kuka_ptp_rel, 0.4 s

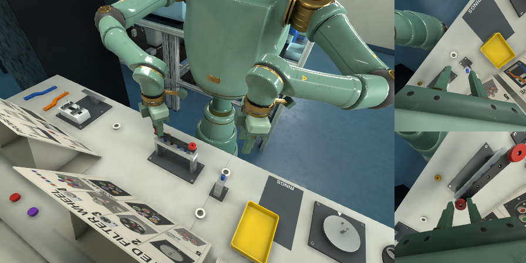R joints 78 17 -90 87 109 -103 135, 454 -46 150, 0 0 -100, 54 84 0, 31. L joints 67 50 -67 114 118 -122 -138, 411 231 212, 1 0 -100, 86 51 1, 42. Torso joints 485. Base. Camera 809 280 642, -61 -31 -73, -50 87 5

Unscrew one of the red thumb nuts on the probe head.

R: PTP_REL {A1 2.11, A2 -0.20, A3 -2.89, A4 -0.23, A5 0.95, A6 2.69, A7 22.98}
